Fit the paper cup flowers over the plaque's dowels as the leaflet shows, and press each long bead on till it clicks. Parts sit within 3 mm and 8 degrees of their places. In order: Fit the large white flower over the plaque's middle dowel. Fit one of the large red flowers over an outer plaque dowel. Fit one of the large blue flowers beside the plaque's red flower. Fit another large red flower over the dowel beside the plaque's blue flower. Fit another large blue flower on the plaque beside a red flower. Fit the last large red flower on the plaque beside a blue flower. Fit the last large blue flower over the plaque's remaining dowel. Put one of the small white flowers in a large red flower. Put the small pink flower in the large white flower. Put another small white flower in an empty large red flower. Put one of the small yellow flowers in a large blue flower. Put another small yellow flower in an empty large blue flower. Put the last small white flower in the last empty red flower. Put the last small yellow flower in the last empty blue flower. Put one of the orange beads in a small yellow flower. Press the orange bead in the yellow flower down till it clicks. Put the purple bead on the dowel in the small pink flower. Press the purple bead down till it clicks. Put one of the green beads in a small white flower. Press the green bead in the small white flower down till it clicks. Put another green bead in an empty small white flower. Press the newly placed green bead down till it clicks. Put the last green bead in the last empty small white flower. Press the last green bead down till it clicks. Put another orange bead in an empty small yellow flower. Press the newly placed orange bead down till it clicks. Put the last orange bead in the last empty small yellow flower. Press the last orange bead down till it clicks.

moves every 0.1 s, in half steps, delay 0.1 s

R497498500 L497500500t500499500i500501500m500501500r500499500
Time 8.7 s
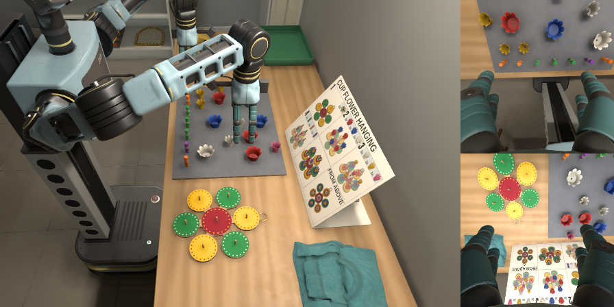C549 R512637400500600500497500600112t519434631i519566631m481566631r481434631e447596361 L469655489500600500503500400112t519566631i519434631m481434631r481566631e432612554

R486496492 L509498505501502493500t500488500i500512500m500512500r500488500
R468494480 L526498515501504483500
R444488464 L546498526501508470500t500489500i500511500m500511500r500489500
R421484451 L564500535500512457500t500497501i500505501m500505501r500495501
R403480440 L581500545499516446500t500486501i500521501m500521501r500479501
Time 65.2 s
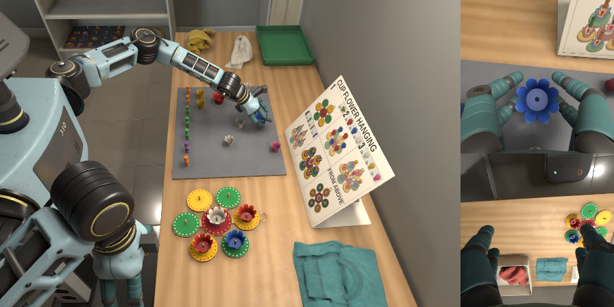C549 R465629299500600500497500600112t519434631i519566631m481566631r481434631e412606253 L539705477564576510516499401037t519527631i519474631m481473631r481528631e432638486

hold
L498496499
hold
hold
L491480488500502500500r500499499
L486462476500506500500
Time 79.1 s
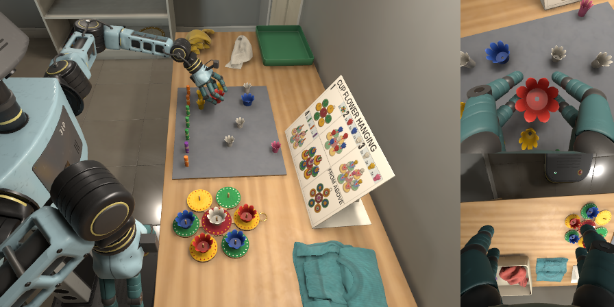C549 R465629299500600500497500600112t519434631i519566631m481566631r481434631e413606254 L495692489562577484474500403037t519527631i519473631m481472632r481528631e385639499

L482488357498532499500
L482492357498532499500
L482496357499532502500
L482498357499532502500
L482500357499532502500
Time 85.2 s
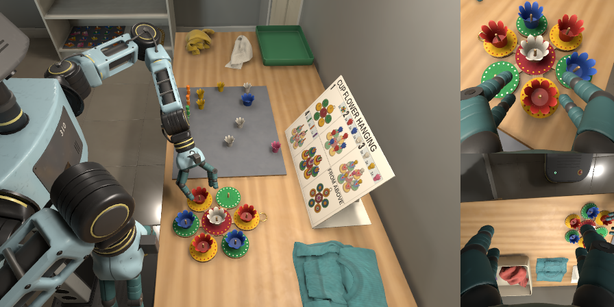C549 R465629299500600500497500600112t519434631i519566631m481566631r481434631e412606254 L484699389535576445415501447066t519541631i519459631m481460632r481541631e434634484

L538458611500472500500
L541468623500468500500
L543476630502468501500
L545482631502466501500e434502530
L547486632502466501500e436500527
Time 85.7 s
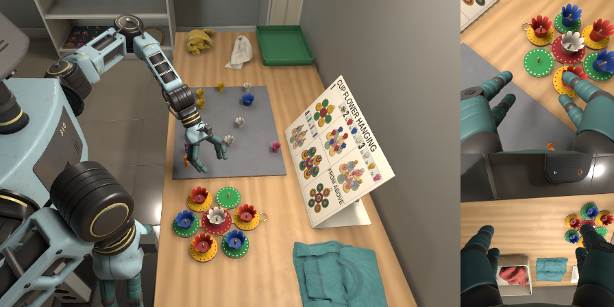C549 R465629299500600500497500600112t519434631i519566631m481566631r481434631e412606254 L492692411544576453426500432066t519541631i519459631m481460632r481541631e420632493

L545490634500466500500
L545492634500466500500
L545494634500466500500
L545496634502466501500
L544498633503466500500
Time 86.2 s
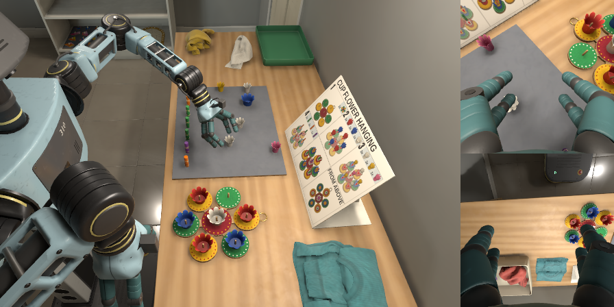C549 R465629299500600500497500600112t519434631i519566631m481566631r481434631e412606254 L503690440554576465446499416066t519541631i519459631m481460632r481541631e408634498

L544500633503464500500
L544502633501464498500
L545502634501464498500
L544504633500466500500
L544506633502466501500
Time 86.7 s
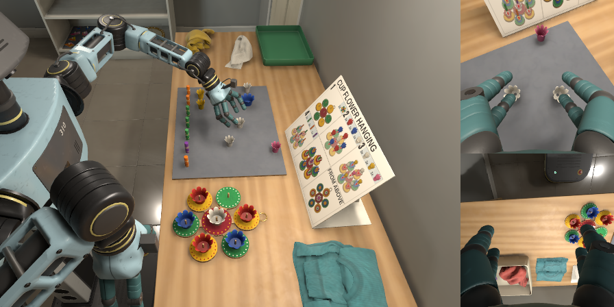C549 R465629299500600500497500600112t519434631i519566631m481566631r481434631e412606254 L511690464560576477465500406066t519541631i519459631m481460632r481541631e405634498

L544508633503466500500e523494493
L545510631503466500500e530494491
L544514633503464500500e537494488
L543516627501466498500e544500486
L539520619501468498500e548502484
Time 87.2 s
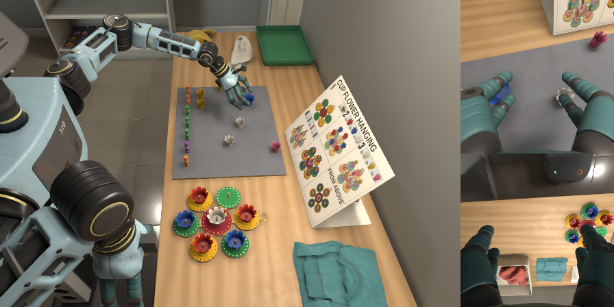C549 R465629299500600500497500600112t519434631i519566631m481566631r481434631e412606253 L520693491563577491487499401066t519541631i519459631m481460632r481541631e410634497

L533524601503474500500e546504483
L527526579503478500500
L518524552503484500500
L511516529
L503508512
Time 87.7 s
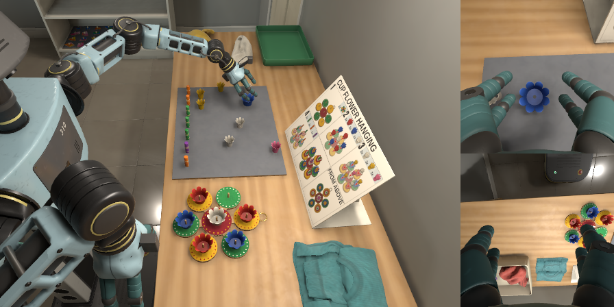C549 R465629299500600500497500600112t519434631i519566631m481566631r481434631e412606254 L526698509564577501503499400066t519541631i519459631m481460632r481541631e419635494

hold
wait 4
L500498497
L500496497
hold
hold
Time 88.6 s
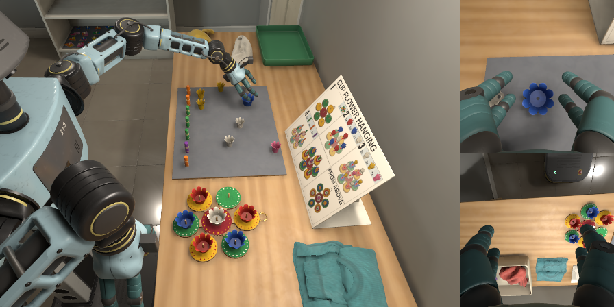C549 R465629299500600500497500600112t519434631i519566631m481566631r481434631e412606254 L527699510564577502504500400066t519541631i519459631m481460632r481541631e419635494

L501514496
L502530494501500498500t500494500i500506500m500505500r500495500
L501544496t500488500i500512500m500511500r500489500
L500550497t500493500i500507500m500507500r500493500
L498546499t500496500i500506499m500506499r500494499
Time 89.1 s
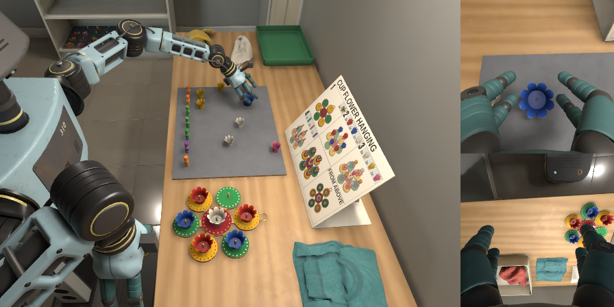C549 R465629299500600500497500600112t519434631i519566631m481566631r481434631e412606254 L527704509564577503503500400049t519532631i519467631m481467632r481533632e421637493

L498538499t500497500i500504499m500504499r500496499
L497524500i500505499m500505499r500495499
Lt500498500i500502500m500502500r500498500
L497504498t500497500i500505500m500505500r500495500
Lt500499500i500500501m500500501r500500501
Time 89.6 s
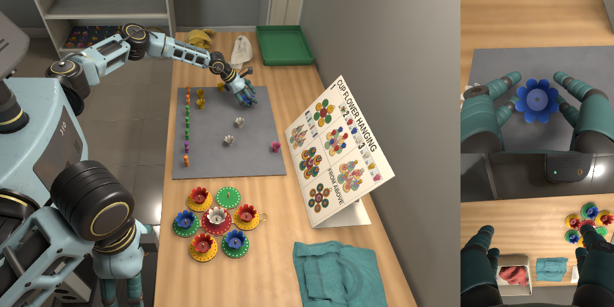C549 R465629299500600500497500600112t519434631i519566631m481566631r481434631e412606254 L527710509564577503504500400041t519529631i519472631m481472631r481529631e422639492

Lt500496499i500505499m500505499r500495499
L498496499t500499500i500500501m500501500r500499500
L498488499
L498478499i500499500
L498462499
L498452499
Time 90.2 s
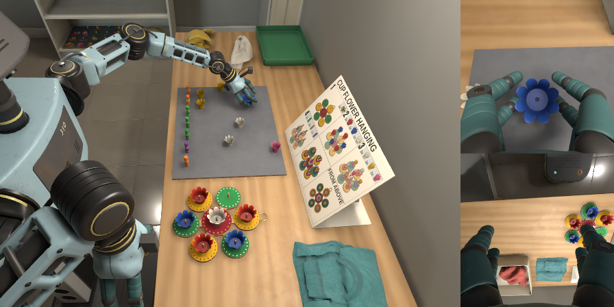C549 R465629299500600500497500600112t519434631i519566631m481566631r481434631e412606254 L527708509564577503504500400038t519527631i519473631m481472631r481528631e422639492

L498458499
Lr500499500
hold
Lm500501500r500498500
hold
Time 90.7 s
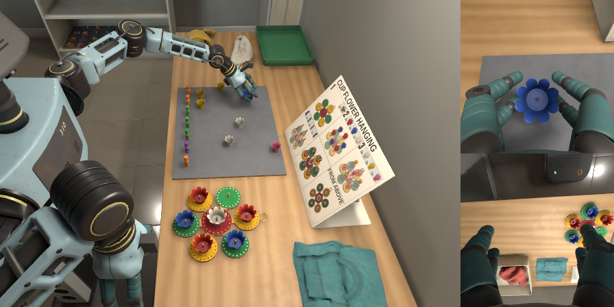C549 R465629299500600500497500600112t519434631i519566631m481566631r481434631e412606254 L527702509564577503504500400038t519527631i519473631m481472631r481528631e420637493

hold
L494478488m500502500
L492460474500502500500
L489450446498504499500
L484450419498506499500
L479456390500508500500e473480509
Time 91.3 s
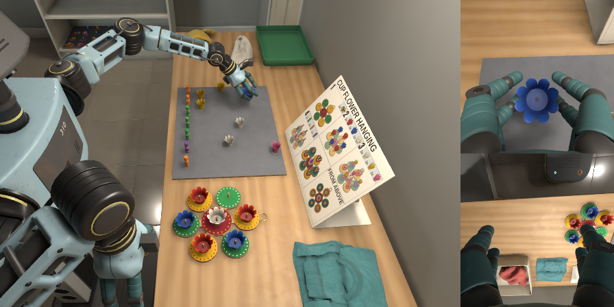C549 R465629299500600500497500600112t519434631i519566631m481566631r481434631e412606254 L526697504564576502502500400038t519527631i519473631m481473631r481527631e417634495

L477462370500508500500e479480507
L475470359500510500500
L473478352497510500500
L471484351497510500500
L473488350497510500500
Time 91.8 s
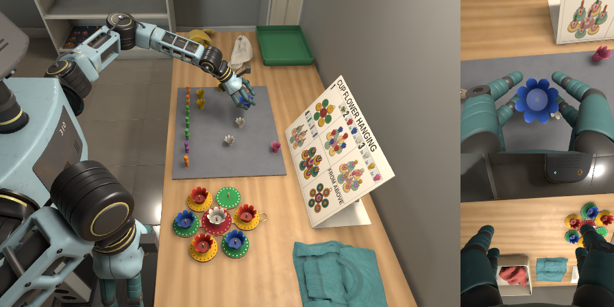C549 R465629299500600500497500600112t519434631i519566631m481566631r481434631e412606254 L522691478565576498497501400038t519527631i519473631m481473631r481527631e414632496

L473494350500510500500m500502499
L473498350500510500500e538488484
L471500351500510500500e547486478
L471502351497512500500r500498500e554486473
L471506351497512500500e561488467
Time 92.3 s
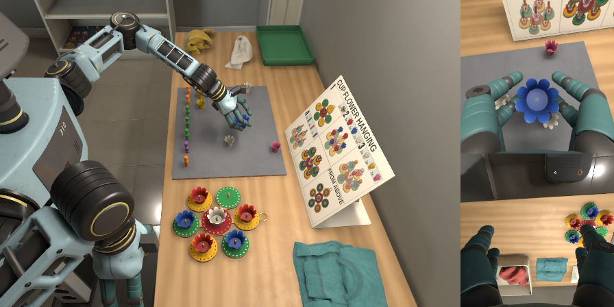C549 R465629299500600500497500600112t519434631i519566631m481566631r481434631e412606254 L518690452564576495491501400038t519527631i519473631m481473631r481527631e419630494

L471508351497512500500e566490460
L470512353500510500500
L472514354500510500500
L472518354500510500500m500501500
L473520355498510499500
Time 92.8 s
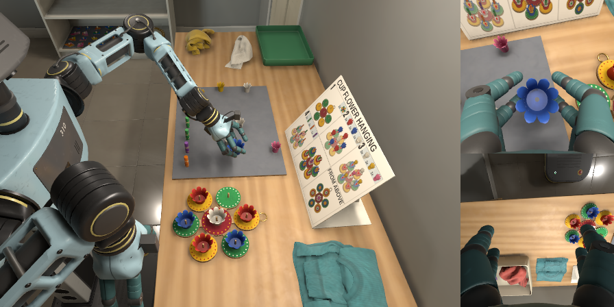C549 R465629299500600500497500600112t519434631i519566631m481566631r481434631e412606254 L512692419564576490484500401038t519527631i519473631m481473631r481527631e435628483

L473526365497510500500e574508424
L476530378497508500500e567510423
L479534403498508499500
L482536428
L488526457
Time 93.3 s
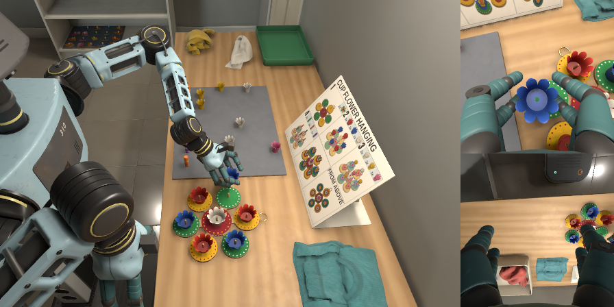C549 R465629299500600500497500600112t519434631i519566631m481566631r481434631e412606254 L508697396563576486479500402038t519527631i519473631m481473631r481527631e446630471

hold
L496506492m500502500
Lm500502501r500499499
hold
hold
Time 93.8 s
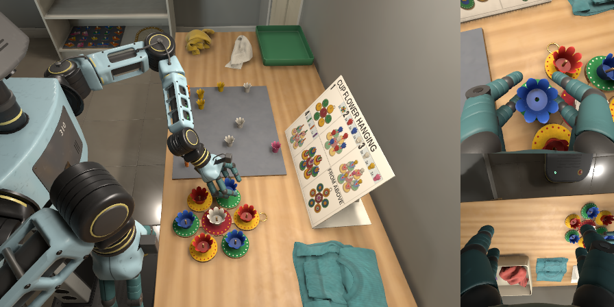C549 R465629299500600500497500600112t519434631i519566631m481566631r481434631e412606253 L507701391563576485477500403038t519527631i519473631m481473631r481527631e449632467

hold
hold
L499498504m500501499
L498500506
hold
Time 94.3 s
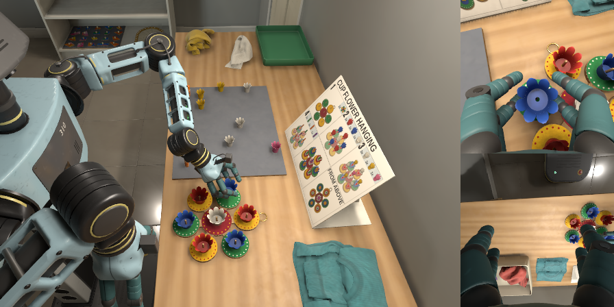C549 R465629299500600500497500600112t519434631i519566631m481566631r481434631e412606253 L507701391563576485477500403038t519527631i519473631m481473632r481527631e449632467

hold
hold
Lr500499500
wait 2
L500506500m500501499
L503512500
L503518500r500498500
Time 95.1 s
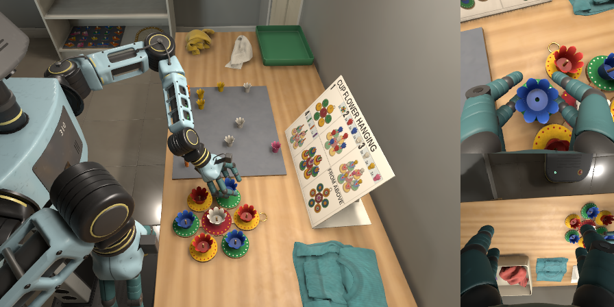C549 R465629299500600500497500600112t519434631i519566631m481566631r481434631e412606253 L507701391563576485477500403038t519527631i519473631m481473631r481527631e449632467

L500520500r500498501
L497524500m500501500
L496528502
L498530503
L499526502
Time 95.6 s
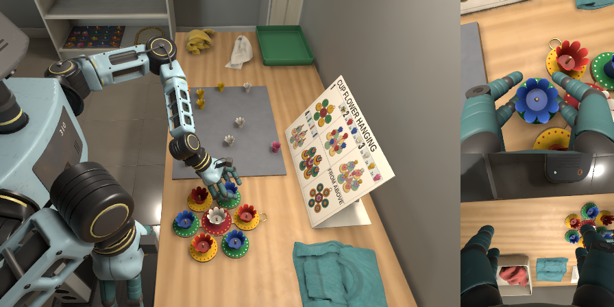C549 R465629299500600500497500600112t519434631i519566631m481566631r481434631e412606253 L507706391563576485477500403038t519527631i519473631m481472631r481527632e450635466

L499518502
Lm500502500r500498499
hold
L497500500
Lr500499499
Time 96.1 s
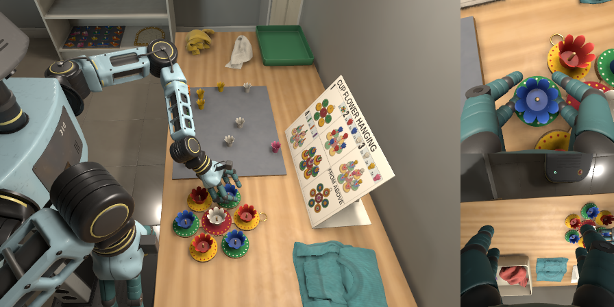C549 R465629299500600500497500600112t519434631i519566631m481566631r481434631e412606253 L508709391563576485477500403038t519527631i519473631m481473631r481527631e450637466

Lm500502500
hold
hold
Lt500512500i500488500m500488500r500512500
L499496502t500514500i500486500m500483500r500517499
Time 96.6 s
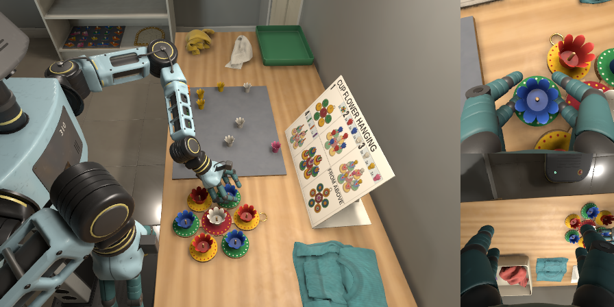C549 R465629299500600500497500600112t519434631i519566631m481566631r481434631e412606253 L508709391563576485477500403038t519527631i519473631m481473631r481527631e450637466

L499488502m500485500r500515500
L499476502m500493500r500507500
L499460502m500499500r500501500
L498446503t500495500i500505500m500506500r500493500
L498436516m500511500r500489500
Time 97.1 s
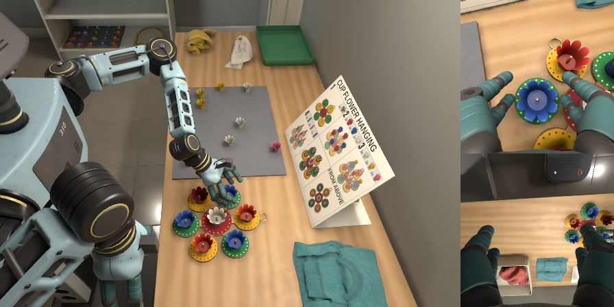C549 R465629299500600500497500600112t519434631i519566631m481566631r481434631e412606253 L508705391563576485477500403065t519540631i519460631m481458631r481542631e450636466

L499430534t500495500r500495500e476456534
L500434566502502501500t500495500i500505500m500505500r500495500
L501442597502504501500t500495500i500505500m500503500r500496500
L501458620t500498500m500504499
L501470630499504502500t500495499i500509499m500511498r500490499
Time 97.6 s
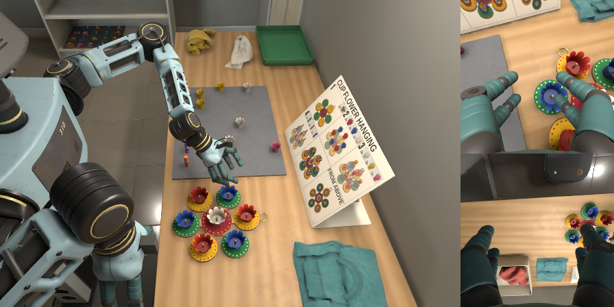C549 R465629299500600500497500600112t519434631i519566631m481566631r481434631e412606253 L508692404563576485476500403048t519532631i519468631m481469631r481532631e440628478

L501484635499504502500t500498500i500502500m500503500r500498500
L500494637500504500500t500499500m500498500r500501500
L500504637500504500500m500495501
L499512636500504500500
L499522628i500499500
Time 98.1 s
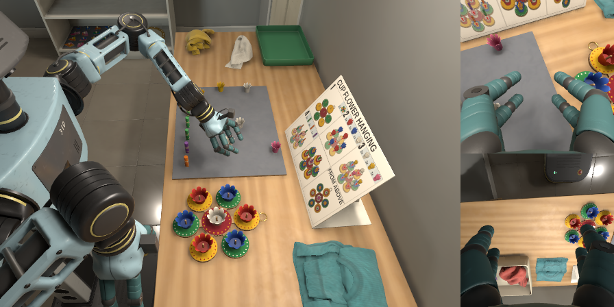C549 R465629299500600500497500600112t519434631i519566631m481566631r481434631e412606253 L508691431562577482473499404044t519530631i519470631m481470631r481530631e421630493

L500528614502502501500
L498536587502502501500
L499538563
L499530537
L498516519501500498500
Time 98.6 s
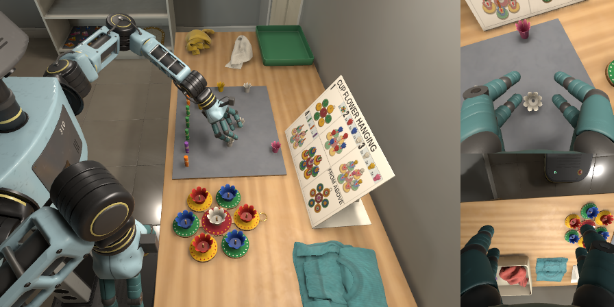C549 R465629299500600500497500600112t519434631i519566631m481566631r481434631e412605253 L508697448561577481471500404044t519530631i519470631m481470631r481530631e412633496

hold
hold
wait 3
L498498499
L498498496
hold
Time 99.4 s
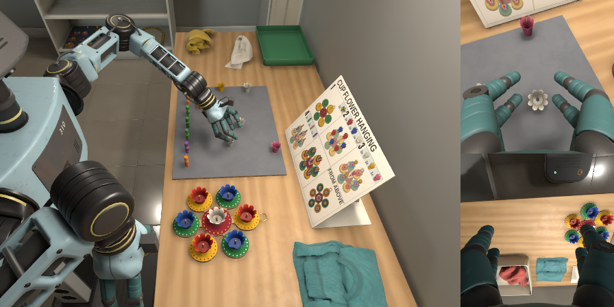C549 R465629299500600500497500600112t519434631i519566631m481566631r481434631e412605253 L508698449561577482471500404044t519530631i519470631m481470631r481530631e412633496

hold
hold
hold
L497518500
Re500500503 L497534500t500495500i500505500m500505500r500496500e511500496
L497544500e512502497
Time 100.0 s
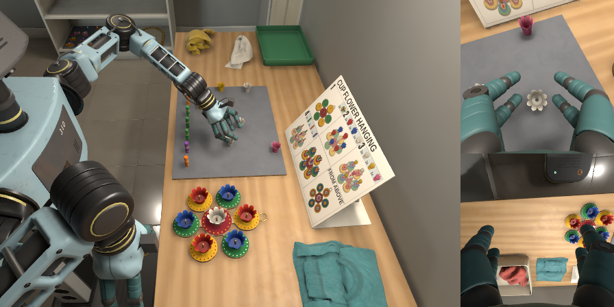C549 R465629299500600500497500600112t519434631i519566631m481566631r481434631e412605253 L508700448561577482471500404044t519530631i519470631m481470631r481530631e412634496

L497540500t500495500m500505500r500495500e514502495
Lt500496500i500504500m500504500r500496500
L496514499t500499500i500502500m500503499r500498500
Lt500495499i500508499m500508498r500493499
Lt500499500i500502500m500503500r500498500
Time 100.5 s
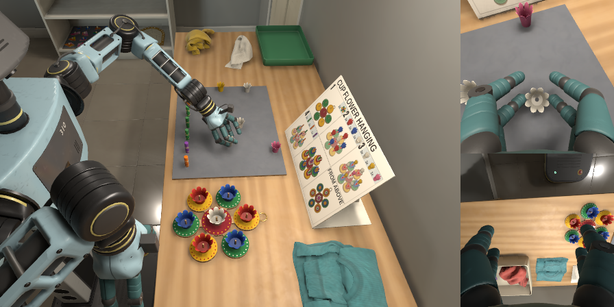C549 R465629299500600500497500600112t519434631i519566631m481566631r481434631e412606254 L508706448561577482471500404032t519524631i519476631m481476631r481525631e414634496

Lt500495499i500506499m500507499r500494499
Lt500494498i500509497m500511497r500489497
Lt500493498i500510497m500512496r500488497
L499498502t500502501i500497501m500499500r500499500
L499490502t500505502r500499501
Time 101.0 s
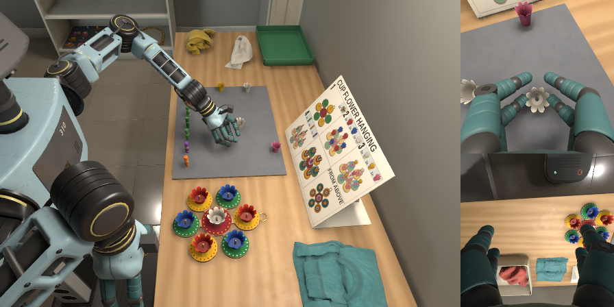C549 R465629299500600500497500600112t519434631i519566631m481566631r481434631e412606254 L508706448561577482471500404014t519516629i519486628m481480630r481522631e414634496

L499480502m500499501
L498462499m500500501
L498452499r500498500
L498458499
hold
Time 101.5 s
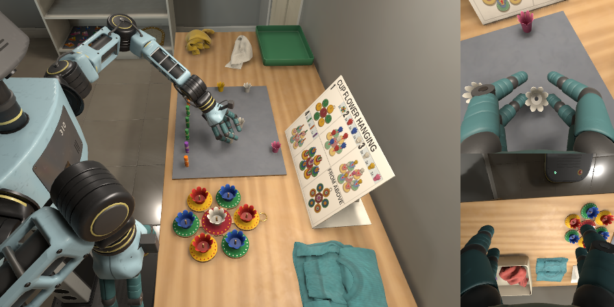C549 R465629299500600500497500600112t519434631i519566631m481566631r481434631e412606254 L508700448561577482471500404025t519521631i519480631m481477632r481522632e412633496

Lm500502499
Lr500498499
hold
Lm500502499
L498496499m500503499
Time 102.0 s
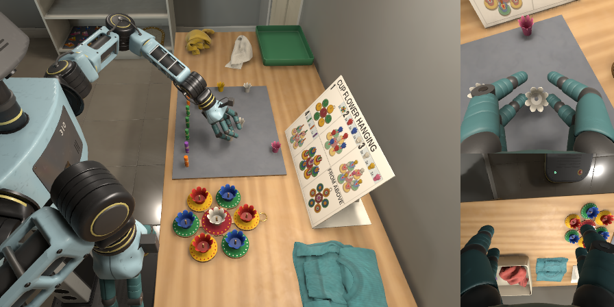C549 R465629299500600500497500600112t519434631i519566631m481566631r481434631e412606254 L508698448561577482471500404026t519521631i519479631m481478631r481521631e412633496

L497480490
L494460478
L490450451
L482448425
L479452397r500497499
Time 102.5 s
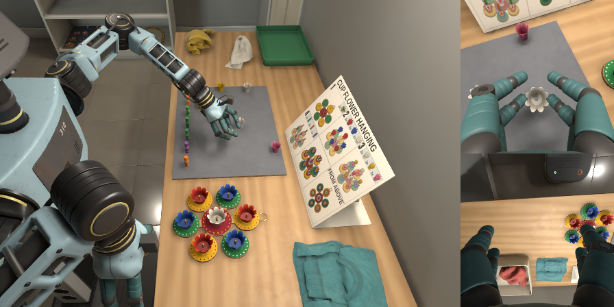C549 R465629299500600500497500600112t519434631i519566631m481566631r481434631e412606254 L507693444561577482471500404026t519521631i519479631m481478631r481522631e412632496

L475460379m500503499e558470474
L475468366498498499500m500504500
L473476362r500497500
L471482358
L471488358
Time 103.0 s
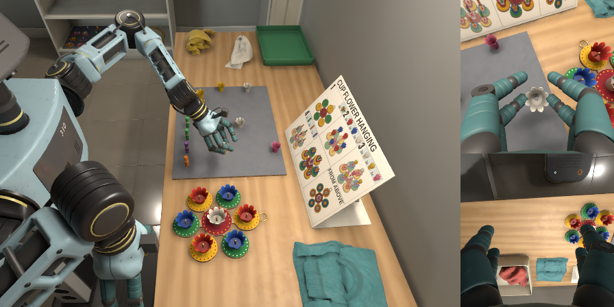C549 R465629299500600500497500600112t519434631i519566631m481566631r481434631e412606254 L503686420562577482472500404026t519521631i519479631m481479631r481521631e423627491

L469494357
L471498358e596482405
L469500357498500499500
L469502357m500503499r500497499
L469508357500498500500
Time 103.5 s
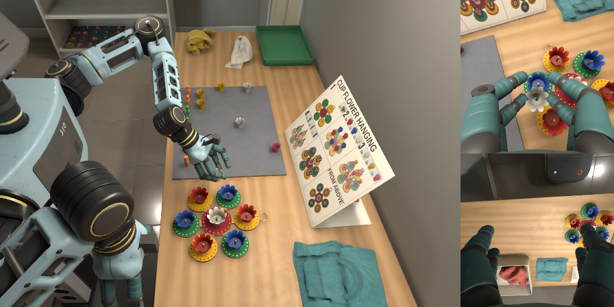C549 R465629299500600500497500600112t519434631i519566631m481566631r481434631e412605254 L497685388562577483473500404026t519521631i519479631m481479632r481522632e446623470

L471510358
L470514360e557510365
L470518363498500499500r500496498e544514362
L469524370
L474530384m500503498
